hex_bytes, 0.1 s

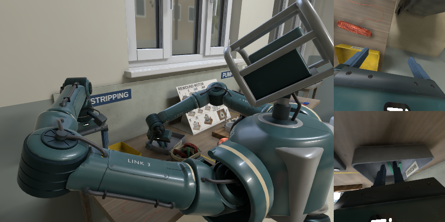R -17 498 929, 18 81 56, -95 0 31, 20. L -248 332 555, 0 100 0, -73 0 -69, 110. Base. Camera 521, 0 32 95, 100 0 0

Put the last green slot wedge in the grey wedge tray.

7C47F97A57FE80E813BEE800800800800800800000800800800
